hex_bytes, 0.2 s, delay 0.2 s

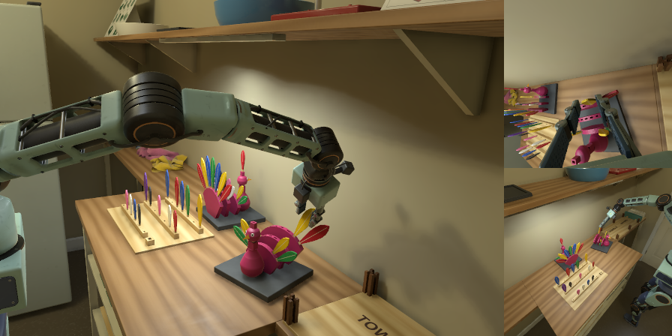R 157 393 965, 3 77 64, 63 48 -61, 37. Base. Camera 1436, 1 27 96, 100 -3 0

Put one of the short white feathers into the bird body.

86380272F8038017F5BC2800800800
